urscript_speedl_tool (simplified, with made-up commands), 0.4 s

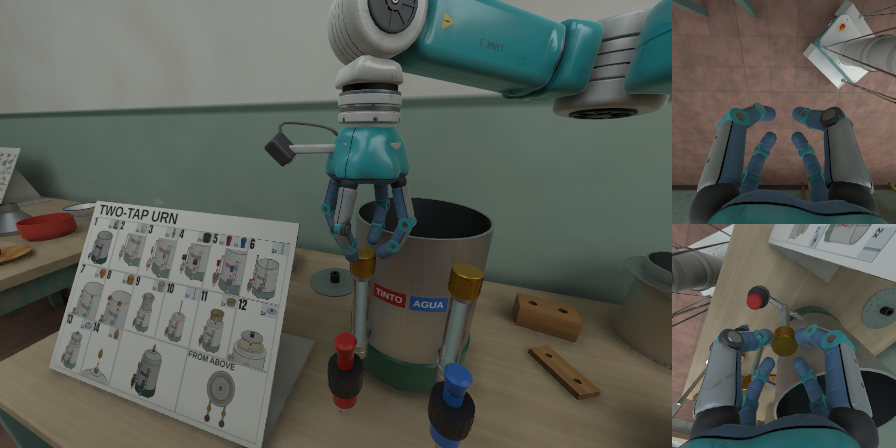R 32 125 266, 0 100 0, 55 0 84, 37, tips 0 -25 123, 25 0 123, 0 25 123, -24 0 123. L -445 62 -34, 1 100 0, 91 -1 42, 30, tips 0 22 123, 22 0 123, 0 -22 123, -22 0 123. Base. Camera 394, 0 35 93, 100 0 0

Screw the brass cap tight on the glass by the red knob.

right: speedl(in_tool([0.001, 0.000, 0.019, -0.01, 0.00, -1.10]), a=5)
right: rq_move(181)
right: set_thumb([0.000, 0.000, 0.000])
right: set_index([0.000, 0.000, 0.000])
right: set_middle([0.000, 0.000, 0.000])
right: set_ring([0.000, 0.000, 0.000])
left: speedl(in_tool([0.000, 0.000, 0.000, 0.00, 0.00, 0.00]), a=5)
left: rq_move(194)
left: set_thumb([0.000, 0.000, 0.000])
left: set_index([0.000, 0.000, 0.000])
left: set_middle([0.000, 0.000, 0.000])
left: set_ring([0.000, 0.000, 0.000])
set_base([0.000, 0.000, 0.000])
